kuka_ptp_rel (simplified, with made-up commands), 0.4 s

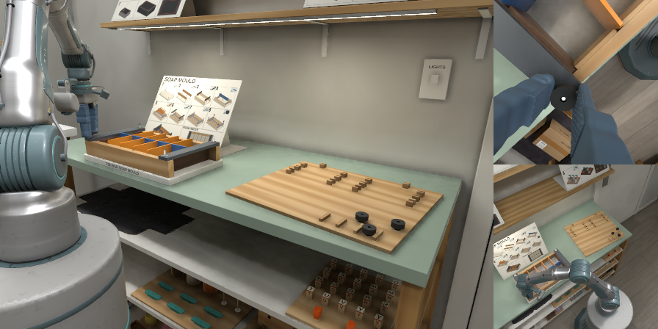R joints -34 26 97 0 57 -70, 487 306 98, 0 0 -100, -97 -25 0, 25. Torso joints 104. Base. Camera -398 -600 359, 89 34 -30, 35 -93 1

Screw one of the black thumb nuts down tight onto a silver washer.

PTP_REL {A1 -0.83, A2 0.88, A3 -1.42, A4 -0.07, A5 0.33, A6 48.02}
GRIP(0.0)
